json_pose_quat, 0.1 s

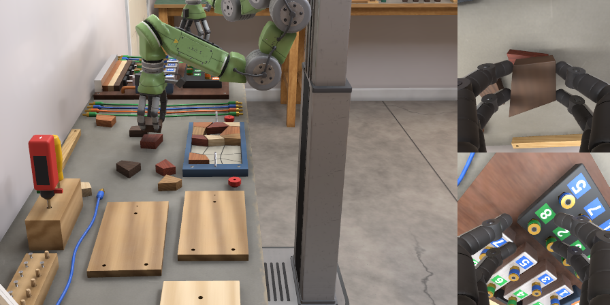R 307 -532 128, 0 0 -100, -76 65 0, 45, tips 19 -31 147, 18 30 147, -18 30 147, -18 -30 146. L 389 195 77, 6 -5 -100, 15 99 -4, 44, tips 19 30 146, 18 -30 146, -18 -34 147, -18 34 147. Base. Camera 176 1808 679, 0 -92 -40, -100 0 0
{"right": {"position": [0.307, -0.532, 0.128], "rotation": [0.002, 0.418, -0.908, -0.001], "gripper": 0.045, "thumb": [0.019, -0.031, 0.147], "index": [0.018, 0.030, 0.147], "middle": [-0.018, 0.030, 0.147], "ring": [-0.018, -0.030, 0.146]}, "left": {"position": [0.389, 0.195, 0.077], "rotation": [0.029, 0.073, 0.997, -0.021], "gripper": 0.044, "thumb": [0.019, 0.030, 0.146], "index": [0.018, -0.030, 0.146], "middle": [-0.018, -0.034, 0.147], "ring": [-0.018, 0.034, 0.147]}, "base": [0.000, 0.000, 0.000]}

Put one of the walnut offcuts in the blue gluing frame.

{"right": {"thumb": [0.019, -0.032, 0.147], "index": [0.018, 0.031, 0.147], "ring": [-0.018, -0.029, 0.146]}, "left": {"position": [0.341, 0.184, 0.076], "rotation": [0.034, 0.249, 0.968, -0.024], "gripper": 0.030, "thumb": [0.019, 0.029, 0.146], "index": [0.018, -0.027, 0.146], "middle": [-0.018, -0.027, 0.145], "ring": [-0.018, 0.026, 0.145]}}
